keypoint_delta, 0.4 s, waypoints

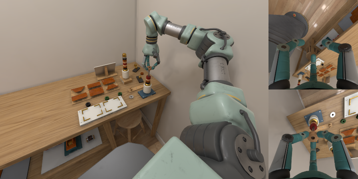R 97 324 576, 3 100 2, -93 2 36, 26, tips 0 -22 146, 17 10 146, -18 10 146. L -378 255 -63, 0 100 0, -99 0 -15, 55, tips 0 36 146, 31 -18 146, -31 -17 146. Base. Head -39 42. Camera 557, 0 67 74, 100 0 0

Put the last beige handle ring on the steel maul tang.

R500532500487500504514500494t500513494i484492492m515490492 L500500500505500501496500499t500500500i500500500m500500500 B500500500
